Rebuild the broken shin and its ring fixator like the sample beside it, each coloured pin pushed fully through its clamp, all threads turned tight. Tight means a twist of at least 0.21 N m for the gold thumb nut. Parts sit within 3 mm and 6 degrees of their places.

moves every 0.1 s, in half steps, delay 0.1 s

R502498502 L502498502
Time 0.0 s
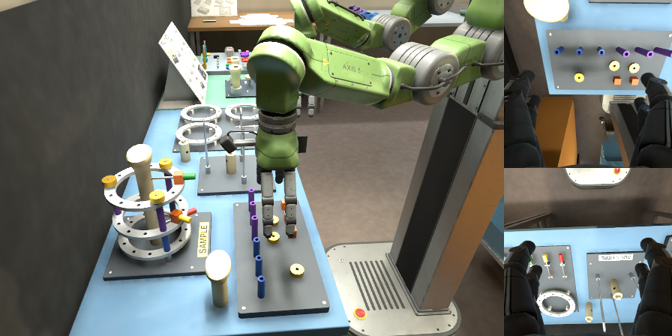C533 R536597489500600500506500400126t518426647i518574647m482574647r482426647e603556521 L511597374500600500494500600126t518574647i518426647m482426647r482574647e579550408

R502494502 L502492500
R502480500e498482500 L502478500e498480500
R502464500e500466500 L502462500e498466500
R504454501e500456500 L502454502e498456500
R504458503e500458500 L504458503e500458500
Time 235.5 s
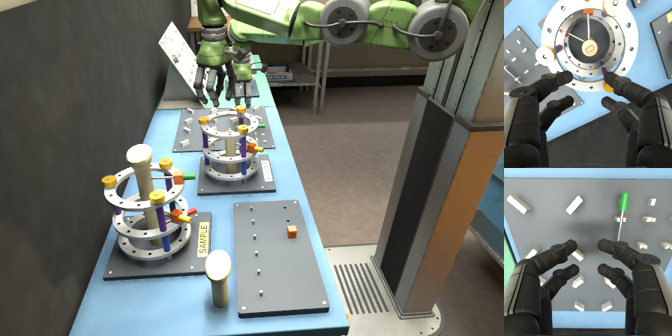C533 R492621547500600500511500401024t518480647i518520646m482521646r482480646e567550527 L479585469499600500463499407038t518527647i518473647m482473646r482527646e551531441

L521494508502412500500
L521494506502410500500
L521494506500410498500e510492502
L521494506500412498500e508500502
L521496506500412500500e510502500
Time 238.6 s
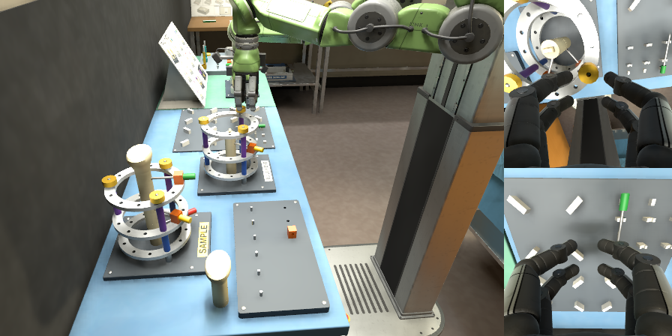C533 R492621547500600500511500401024t518480647i518520646m482521646r482480646e567548527 L498594478500600500510500599038t518527647i518473647m482473646r482527646e566535441

L502514498t500490500i500510500m500509500r500491500
L502506498t500489500i500511500m500511500r500489500
Lt500495499i500507498m500506499r500493499
Lt500489495i500518492m500516493r500483493
Lt500480490i500530484m500526486r500474486
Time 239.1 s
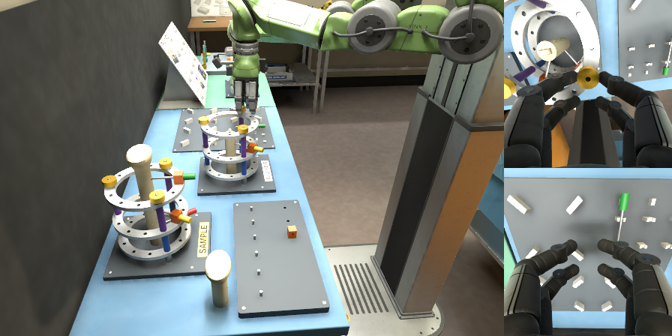C533 R492621547500600500511500401024t518480647i518520646m482521646r482480646e567548527 L498596478500600500510500599022t519519646i518481646m482485645r482515645e566536441

Lt500477489i500534482m500528485r500473485
L503498496500508500500t500472485i500540476m500525485r500475485
L501498494500530500500t500471484i500542474m500525484r500475484
L498498489500556500500t500468483i500544473m500527483r500473483
L497498485500586502500
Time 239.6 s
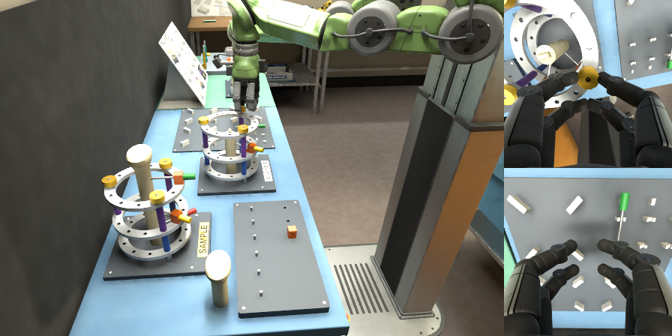C533 R492621547500600500511500401024t518480647i518520646m482521646r482480646e567548527 L498596477500600500530500595019t519517645i518482645m482495640r482505640e566537440

L493498482500606502500
L489498484500614500500t500470484i500543474
L486498487498616500500i500542475m500526484r500474484
L485500491500616500500t500471485i500541475m500525484r500475484
L485500495500616500500
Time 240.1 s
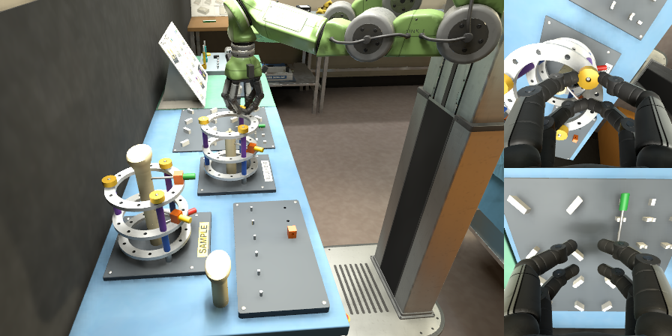C533 R492621547500600500511500401024t518480647i518520646m482521646r482480646e567548527 L495596474500600500596500527019t519518645i518482646m482495641r482505641e564540440

L484498497500616500500t500472486i500540477m500524485r500476485
L485498501500616500500
L487500506500616500500
L488500508500616502500t499473487i500539478m500523486r500477486
L490498510500616502500
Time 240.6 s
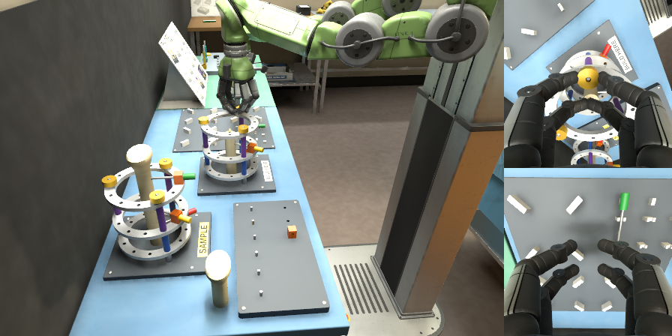C533 R492621547500600500511500401024t518480647i518520646m482521646r482480646e567548527 L490597475500600500573500431019t519518645i518482646m482495641r482505641e560543442

L493498513500616500500
L497500514498616500500i500538479m500522487r500478487
L499500514500616500500t500474487
L503500515500614500500i500537479m500521487r500479487
L508500514500614500500i500537480
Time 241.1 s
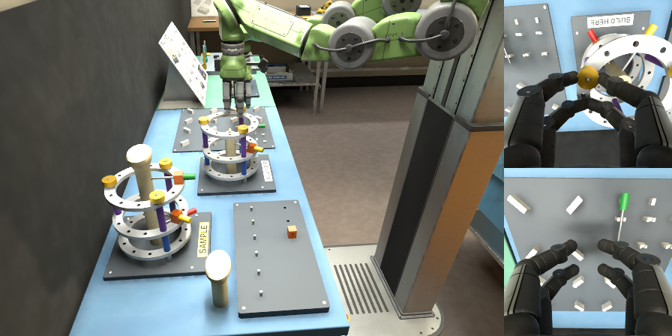C533 R492621547500600500511500401024t518480647i518520646m482521646r482480646e567548527 L489597480500600500478500402019t518517645i518482646m482495641r482505641e557545444

L509500514500616500500
L512500511500616500500
L517500509500616500500
L517500505500616500500
L520500502500616500500
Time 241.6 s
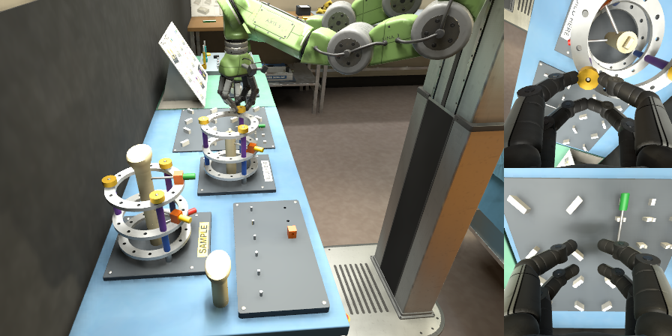C533 R492621547500600500511500401024t518480647i518520646m482521646r482480646e567548527 L492597483500600500405500469019t518517645i518482646m482495641r482505641e558549445

L521500498500616500500
L520500494500616500500
L518500491500616500500
L516500489500614500500
L515500487500606500500t500484494i500524490m500513493r500487493
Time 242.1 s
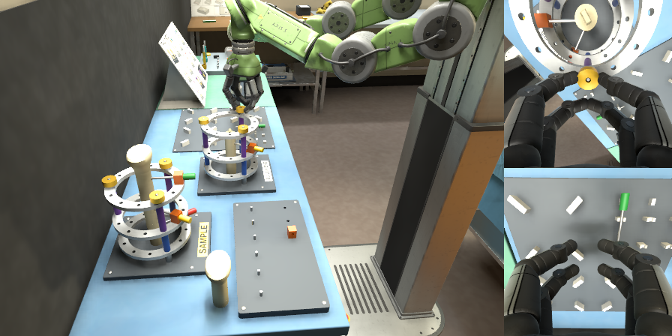C533 R492621547500600500511500401024t518480647i518520646m482521646r482480646e567548527 L496597482500600500424500565019t518518646i518482646m482495641r482505641e561553444

L511500488500586500500t500497499i500504499m500502499r500497499
L506500491500550500500t500501500i500499500m500499500r500501500
L502500498500498500500t500501500i500499500m500499500r500501500
L497500504500450500500t500501500i500499500m500499500r500502500
L492498509500412500500t500502500i500498500m500498500r500502500
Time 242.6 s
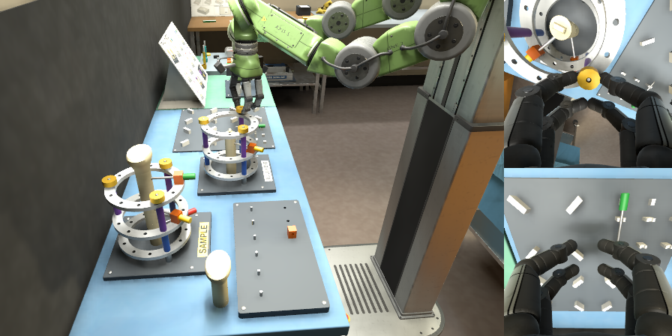C533 R492621547500600500511500401024t518480647i518520646m482521646r482480646e567548527 L497597481499600500443500582024t518520646i518480646m482493642r482507642e562555444

L488494508502392500500t500505500i500495500m500491502r500510502
L486492508502384500500t500506500m500487503r500512503
L487494504502380500500t501503500m500487504r500513504
L485496501500380500500t501500500i500499500m500491503r500509503
L484498497500382500500m500495502r500506502
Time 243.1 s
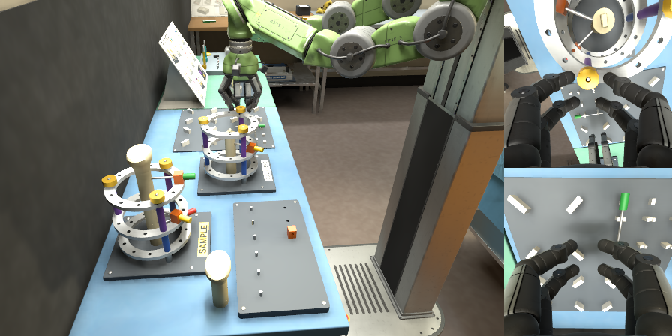C533 R492621547500600500511500401024t518480647i518520646m482521646r482480646e567548527 L493596483500600500400500494034t518526646i518475646m482479646r482521646e559548445

L483498493500382502500m500497501
L488498489500382502500
L491498486502382502500
L493498482502382500500m500499500
L496498481502382500500
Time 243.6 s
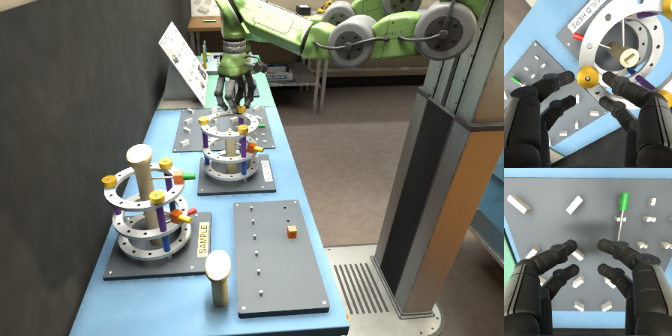C533 R492621547500600500511500401024t518480647i518520646m482521646r482480646e567548527 L489596480500600500456500410033t519525646i518475646m482476647r482524647e557543444

L498498481500382500500
L504500480500382500500
L506498481500380500500
L510498482502380500500
L513498484500382500500
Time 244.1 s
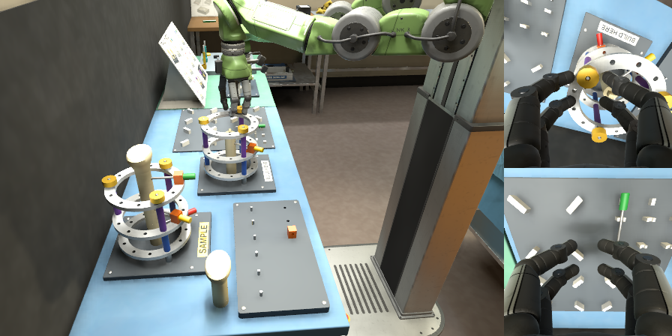C533 R492621547500600500511500401024t518480647i518520646m482521646r482480646e567548527 L489596476500600500557500418033t519525646i518475646m482476647r482524647e559539442

L517500487500382500500
L518500489500382500500
L520498494500382502500
L521498498500382500500
L520498502502382500500
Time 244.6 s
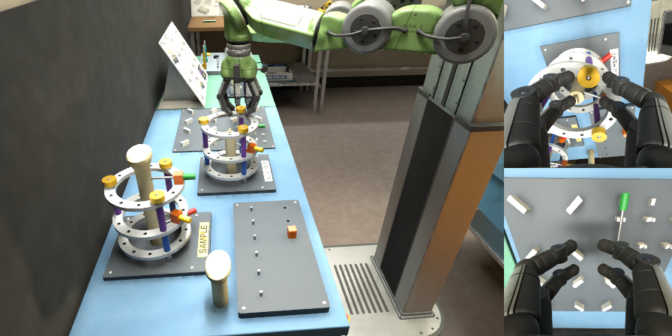C533 R492621547500600500511500401024t518480647i518520646m482521646r482480646e567548527 L494596474500600500600500509033t519525646i518475646m482476647r482524647e563534440

L518500503502380500500
L517502507500380500500
L516502511500382500500
L512502512500382500500
L509502514500390500500t500496500i500504500m500504500r500496500
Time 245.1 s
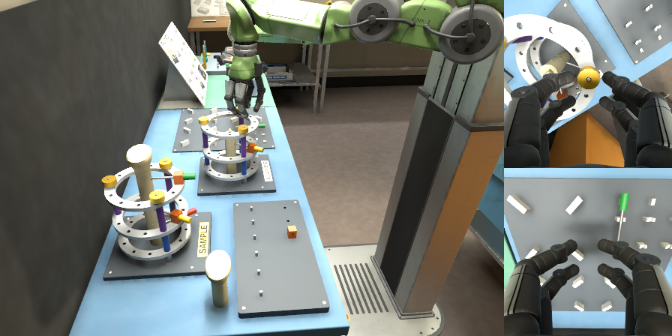C533 R492621547500600500511500401024t518480647i518520646m482521646r482480646e567548527 L497597477500600500540500592033t519525646i518475646m482476647r482524647e566529440

L506500511500412500500t500491500i500509500m500505500r500495500
L503498507500440502500t500496500i500504500m500505500r500495500
L502498502502470502500t500496500i500504500m500505500r500495500
Lt500501500i500499500m500505500r500495500
Lt500489496i500515495m500513495r500487495
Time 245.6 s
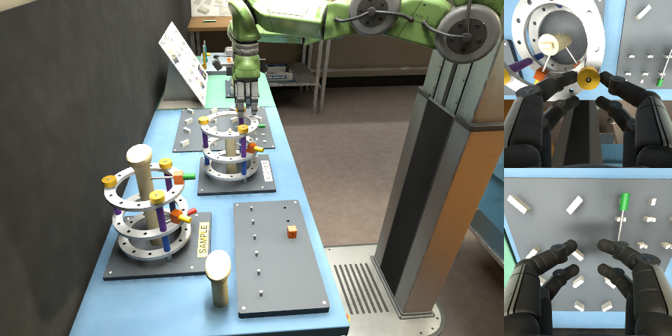C533 R492621547500600500511500401024t518480647i518520646m482521646r482480646e567548527 L498597479499600500494500600024t519520647i518480647m482482647r482517647e566527441

Lt500477490i500532485m500529485r500471485
L503498496500510500500t500468483i500542474m500537475r500463475
L503496494500530500500t500470485i500539477m500526483r500474483
L502496490500558500500t500471486i500538478m500523486r500477486
L499496485500588500500t500473487i500537480m500522488r500478488
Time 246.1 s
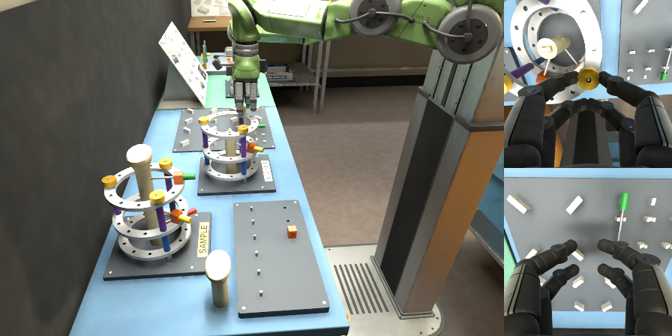C533 R492621547500600500511500401024t518480647i518520646m482521646r482480646e567548527 L498597478500600500516500599019t519518646i518482646m482495641r482505641e566528441

L495496483500610500500t500474488i500536481m500520489r500480489
L491496482500618500500t499476489i500534482m500519490r500481490
L489498486500618500500t499477489i500532483m500518490r500482490
L486498489500618502500t499478490i500531485m500516491r500484491
L485498491500618502500t500479491i500529486m500515492r500485492
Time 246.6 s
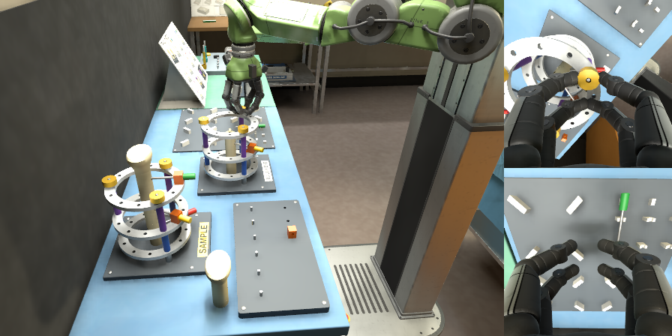C533 R492621547500600500511500401024t518480647i518520646m482521646r482480646e567548527 L495597475500600500592500539020t518518646i518482646m482495642r482505642e564532440

L485498495500620500500m500514493r500486493
L484498499500618500500t500480492i500528487
L485498503500618500500m500513493r500487493
L487498506500620502500t500480492i500527488m500513494
L490498510500620502500t500481492i500526488m500512494r500488494
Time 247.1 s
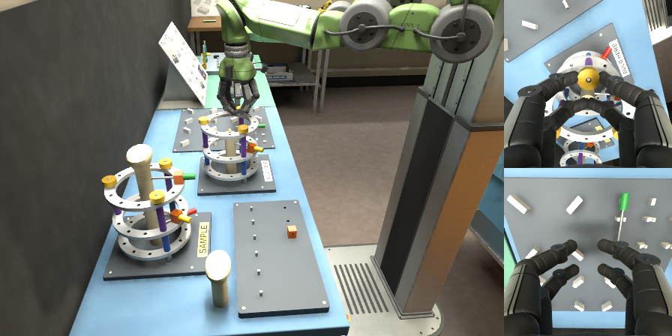C533 R492621547500600500511500401024t518480647i518520646m482521646r482480646e567548527 L491597475500600500579500438020t519518646i518482646m482494642r482505642e560535441

L491498513500618500500i500525489m500511495r500489495
L495498513500618500500t499483493m500510495r500490495
L499498516500618500500i500524490
L503498515500618500500r500491495
L505498515500620500500i500523490m500509495
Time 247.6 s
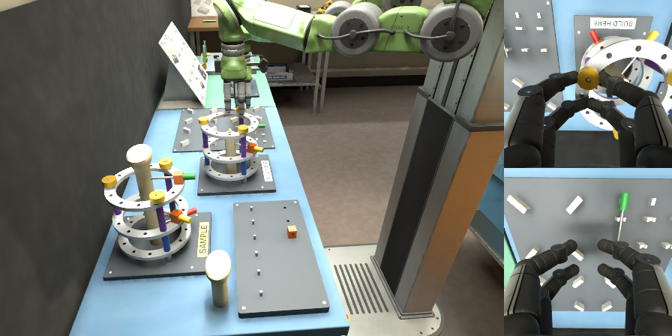C533 R492621547500600500511500401024t518480647i518520646m482521646r482480646e567548527 L489597479500600500486500401020t518518646i518482646m482494642r482505642e558538444

L509498514500620500500t500484494m500509496r500491496
L512498512500620500500
L515498509500618502500
L517498505500618502500
L520498504500618500500t500485494i500522491m500508496r500492496
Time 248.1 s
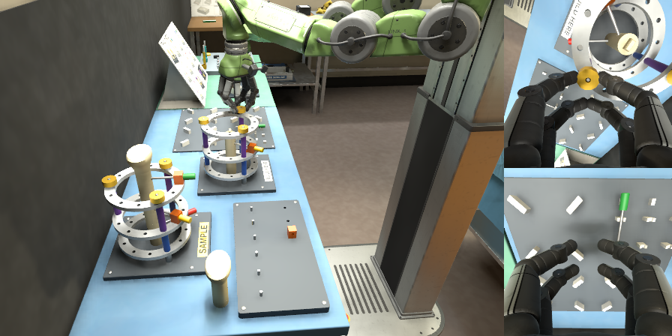C533 R492621547500600500511500401024t518480647i518520646m482521646r482480646e567548527 L492597483499600500407499464020t519518647i518482647m482494642r482506642e559543445

L520498500498620500500m500507497r500493497
L519498496500620500500t500486495i500521492
L520498492500618500500i500520492m500506497r500494497
L518498489500618500500
L515500487498610500500t500491497i500512496m500504498r500496498
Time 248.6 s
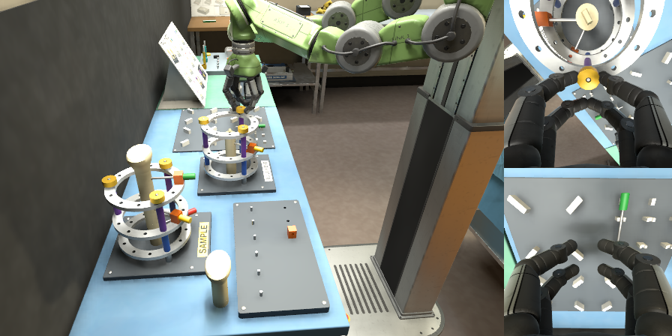C533 R492621547500600500511500401024t518480647i518520646m482521646r482480646e567548527 L496597482499600500423499564021t519519647i518482647m482494642r482506642e562548444

L511498488498588500500t500498500i500502500m500501500r500499500
L506498491500552500500t500501500i500499500m500499500r500501500
L502500498500500500500i500498500m500499500r500501500
L497500504500450500500t500502499i500498499m500498500r500502500
L494498509500412500500t500502499i500498500m500497500r500503500
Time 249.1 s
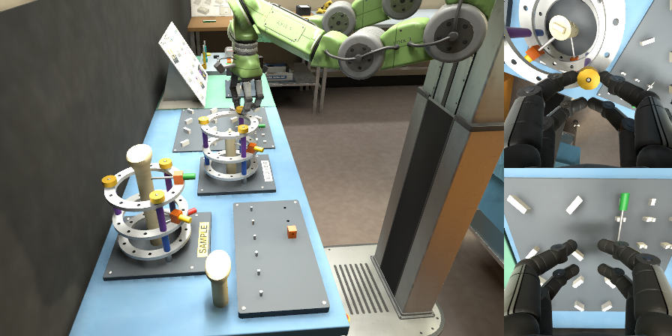C533 R492621547500600500511500401024t518480647i518520646m482521646r482480646e567548527 L497597481500600500443500582026t519521647i518479647m482492643r482508643e563549443

L490494508502390500500t500506500i500495500m500489502r500511502
L486494508502382500500t500505500m500487503r500513503
L485494503500382500500t500502500i500497500m500488503r500512503
L484496499500382500500m500492502r500508502
L484498497500382502500r500505501
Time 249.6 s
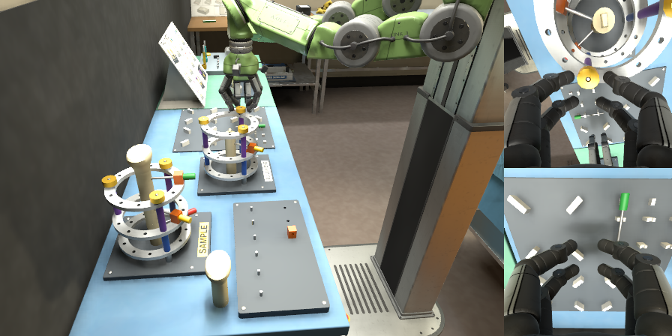C533 R492621547500600500511500401024t518480647i518520646m482521646r482480646e567548527 L493596483500600500400500494034t519526647i518475647m482478646r482521646e560543445

L485498493502382502500
L488498489502382500500
L491498486502380500500m500499500
L493498484500380500500
L496498481500382500500
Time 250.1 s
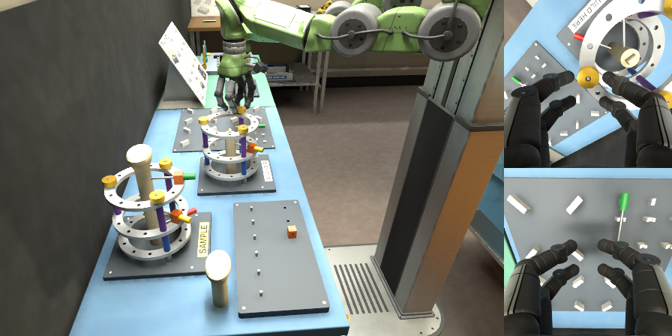C533 R492621547500600500511500401024t518480647i518520646m482521646r482480646e567548527 L489596481500600500457500410034t519525647i518475647m482476646r482524646e558537444

L498498479500382500500
L502500480500382500500
L508500481500382500500
L510498482502382502500
L513498484500380502500
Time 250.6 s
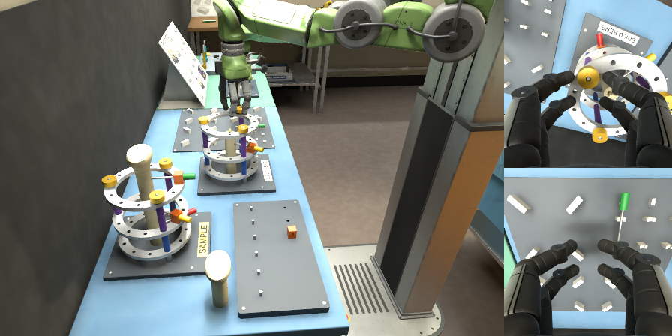C533 R492621547500600500511500401024t518480647i518520646m482521646r482480646e567548527 L490596476500600500557500418034t519525647i518475647m482476646r482524646e560533442

L517498487500380500500
L518498489500382500500
L520498494502382500500
L519498498502382500500
L520500502500382500500
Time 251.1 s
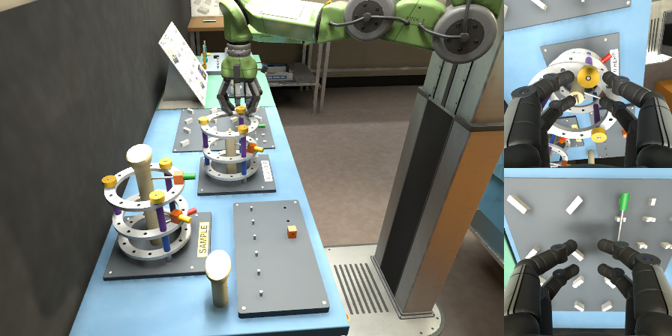C533 R492621547500600500511500401024t518480647i518520646m482521646r482480646e567548527 L494596474500600500600500510034t519525647i518475647m482476646r482524646e563528440

L520500504500382500500
L519502508500382500500
L514502511502380500500
L511502514500380500500
L509502514500390500500t500495500i500505500m500504500r500496500
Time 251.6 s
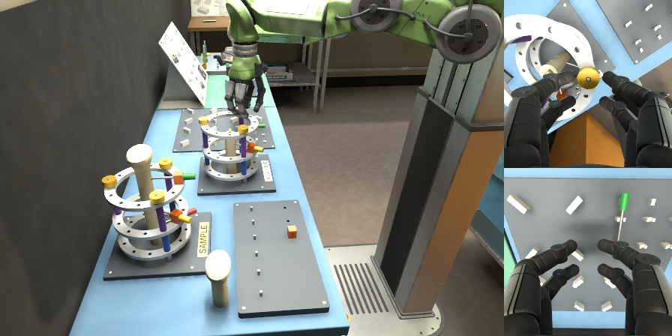C533 R492621547500600500511500401024t518480647i518520646m482521646r482480646e567548527 L497597477500600500540500592034t519525647i518475647m482476646r482524646e565526440

L506500511500412500500i500506500
L503498507500440502500t500495500m500504500r500495500
L502498502500470502500t500495500i500506500m500504500r500495500
Lt500500499i500501499m500504500r500495500
Lm500504500
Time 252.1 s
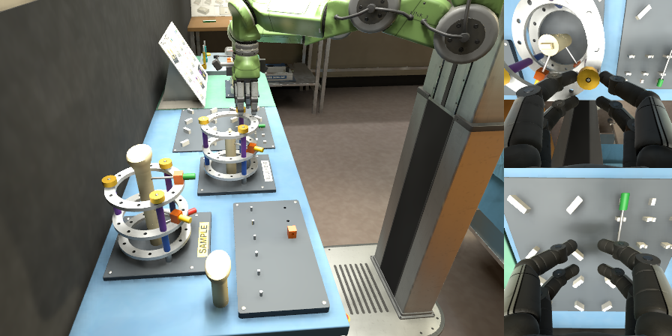C533 R492621547500600500511500401024t518480647i518520646m482521646r482480646e567548527 L498597479499600499494501600025t519520647i518480647m482481646r482518646e565526441

Lt500489497i500515495m500512496r500488496
Re498498500 L503498496502510500500t500476491i500532486m500527487r500473487e500512498
L503498494502530500500t499467483i500544473m500538475r500462474
L502498488500558500500t499469483m500528481r500472480
L501498484498588500500t499473486i500538479m500522487r500478486
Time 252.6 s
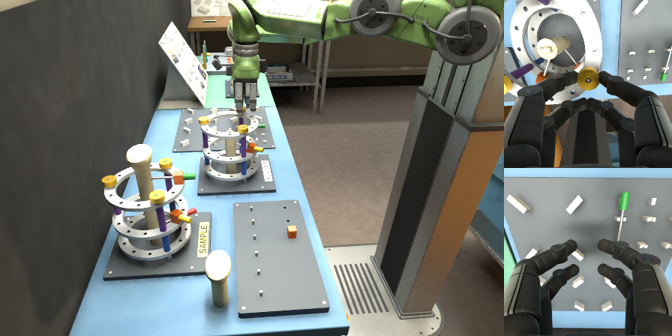C533 R492621547500600500511500401024t518480647i518520646m482521646r482480646e567548527 L497597478499600500515500599020t519518646i518482646m482495641r482504641e566528441

L500498482498610500500t500476489i500534482m500518490r500482490
L496498481500620500500t500478490i500532484m500516492r500484492
L493498482500620500500t500479491i500531485m500515492r500485492
L489498486500620500500t500480491i500530486m500514493r500486492
L486498489498620500500t499481492i500529487m500513494r500487493
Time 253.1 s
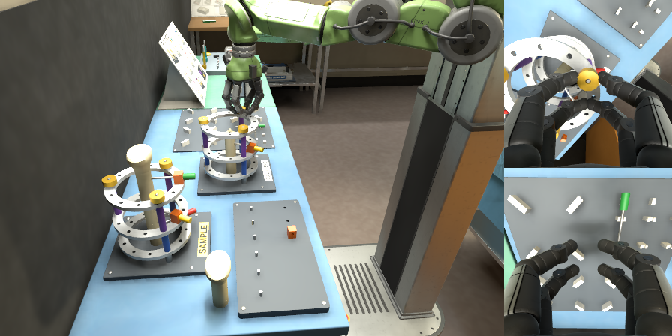C533 R492621547500600500511500401024t518480647i518520646m482521646r482480646e567548527 L495597475499600500592501539020t519518646i518482646m482494642r482505642e565532440

L485498493498620500500i500528487m500512494r500488493
L484498497498620500500t499482492r500488494
L484498499500620500500i500527488m500511494r500489494
L485498503500620500500
L487498506500620500500i500526488
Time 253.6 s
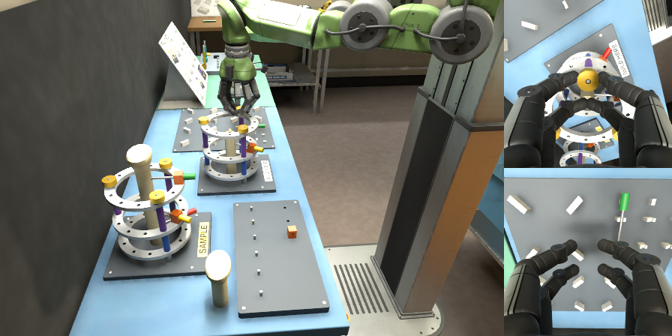C533 R492621547500600500511500401024t518480647i518520646m482521646r482480646e567548527 L491597476500600500579500439020t519518646i518482646m482494642r482505642e561535441

L490498510500620500500
L491498513500620500500i500527488
L495498513500620502500
L499498514500620502500
L503498515500620500500
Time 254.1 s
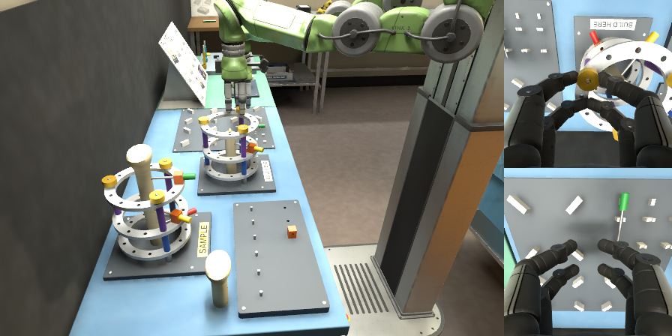C533 R492621547500600500511500401024t518480647i518520646m482521646r482480646e567548527 L489597479500600500486500401020t519518646i518481646m482494642r482505642e558538443

L507498516500620500500
L509498514500620500500
L514498513500620502500
L517498509500620502500
L519498506500620500500
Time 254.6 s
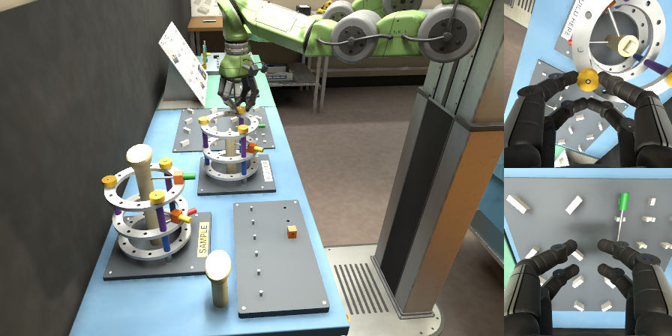C533 R492621547500600500511501401024t518480647i518520646m482521646r482480646e567548527 L492597482499600500407499464020t519518646i518482646m482494642r482505642e559543445

L520498502500620500500
L520498500500620500500
L519498496500620500500
L520498492500620500500
L516498489500610500500t500489496i500517494m500507497r500493497
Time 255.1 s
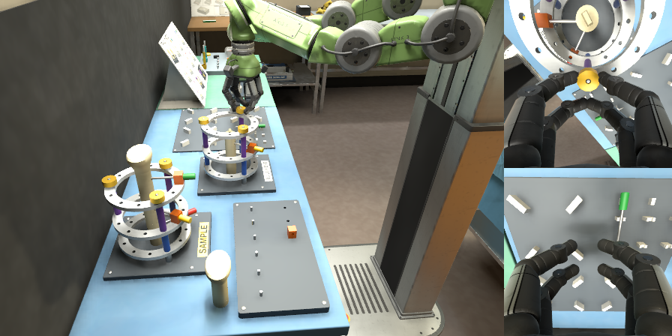C533 R492621547500600500511501401024t518480647i518520646m482521646r482480646e567548527 L496597482499600500424500565020t519518646i518482646m482494642r482505642e562548444

L514498491500588500500t500498499i500503499m500501499r500499499
L509498494500552500500t500501500i500499500m500499500r500501500
L504500499500500500500t500501500i500499500m500499500r500501500
L499498506500450500500t500501500i500498500m500498500r500502500
L494498509500412500500t500502500i500498500m500498500r500502500
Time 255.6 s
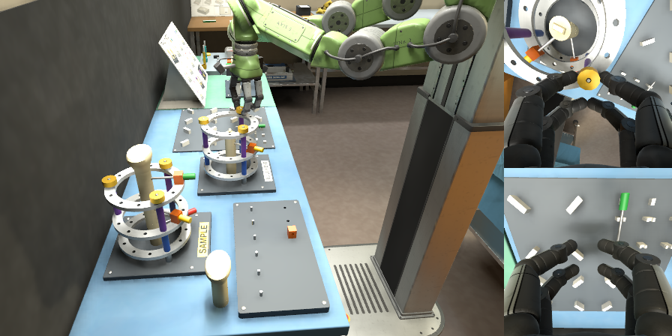C533 R492621547500600500511500401024t518480647i518520646m482521646r482480646e567548527 L497597481499600500442500582026t519521647i518479647m482492642r482507642e563549443

L490496508500392500500t500505500i500495500m500490502r500511502
L486494508502382500500i500497500m500488503r500513503
L485494505502380500500t499502500m500488503r500513503
L484496499502382500500m500492503r500509503
L485498495500382500500m500495502
